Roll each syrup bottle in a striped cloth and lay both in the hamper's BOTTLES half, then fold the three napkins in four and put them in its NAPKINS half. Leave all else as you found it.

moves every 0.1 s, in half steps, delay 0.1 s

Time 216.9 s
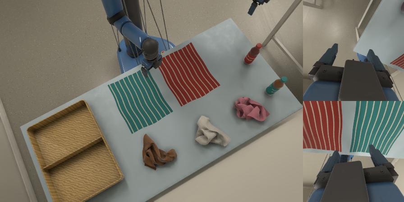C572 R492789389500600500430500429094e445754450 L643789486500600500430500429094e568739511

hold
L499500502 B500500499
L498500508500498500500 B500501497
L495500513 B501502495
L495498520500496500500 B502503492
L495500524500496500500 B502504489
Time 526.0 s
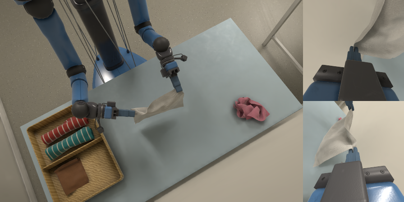C572 R474753317596529500526412461002e391776382 L525752343537527411486596523001e478783454

R514532507509502496500 L499476493520494474500
R516530508508502497500 L497474492519494471500
R519532507506504496500 L496474491519494471500
R522532509507504495500 L495474488521492472500
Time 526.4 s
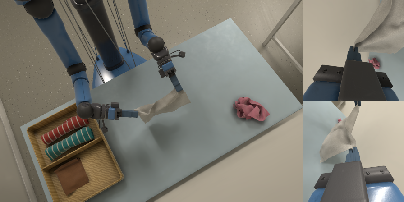C572 R477761319597525499522414454002e391778387 L525745341548531418507592538001e478781445

R523530512509502496500 L496474487521492472500
R523532512508502497500 L496476487519494471500
R526530511506504496500 L494476486519494471500
R528530512506504496500 L494476486521494472500
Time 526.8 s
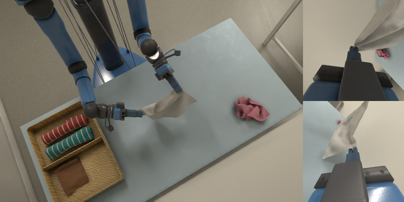C572 R483769321597522499519416449002e391779391 L524740338559531426523582553001e477778436

R528528512506502496500 L494476486519494471500
R528528512507502495500 L494478486518494473500
R525526513507504495500 L494478486518494473500
R525526513506504496500 L492478485517494475500
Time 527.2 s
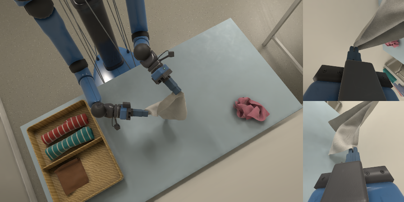C572 R489775324598519498515418444002e392780393 L522735335569528433536567565001e475774430

R526524511506502496500 L493480487517494475500
R526522511506502496500 L493482487517496475500
R524520510505502498500 L494482486516496477500
R521520511505502498500 L496482487515496479500
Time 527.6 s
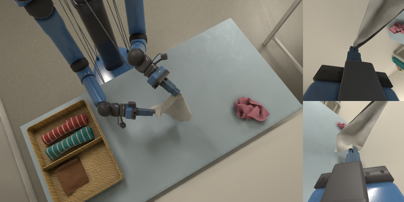C572 R494780326598517497512420441002e393780394 L521731332575524439544552574001e473772426

R520518510506502496500 L495484488514496480500
R516516508506502496500 L495486493512496481500
R514512507505502498500 L496488494512496481500
R513510506 L496490494511496483500
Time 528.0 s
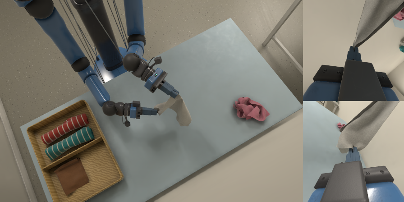C572 R498784328599515496509423437002e394780395 L520728330581518444548536580001e471770423

R509508504503502499513 L497490496509496487500
R505504503 L498494499505498494500
R502502501501500498500
hold
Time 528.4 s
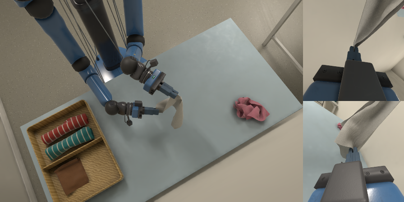C572 R500786329599514495508424435002e395780396 L519726329584514447549526583001e470769421

hold
L500500500
R499498502500500500515
L500500500501500498500
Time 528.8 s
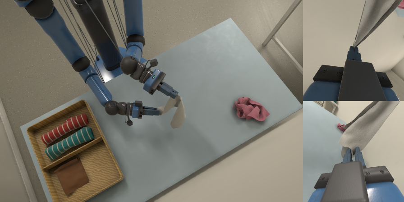C572 R500786329599514495508424435015e395780396 L519726329583514447549526583001e470769421

R500500500
hold
R498500499502500501500 L500498500
R493502501507502499500
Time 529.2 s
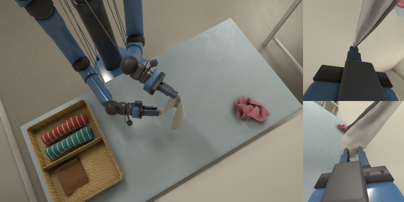C572 R500786329599514495508424435030e395780396 L519726329584514447549525583001e470769421

R485504504514502498503
R476506504521504499500
R469506504525506499505
R466508505528506498500
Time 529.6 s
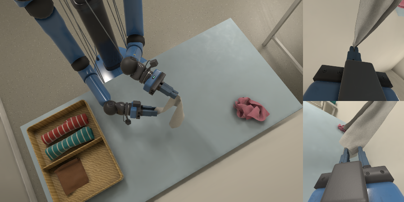C572 R497787329599514495506431428030e393781397 L520726328584514447549525583001e470769421

R466510505529506497506
R469508504529506497500
R472508506529504497500
R479506507529504497500
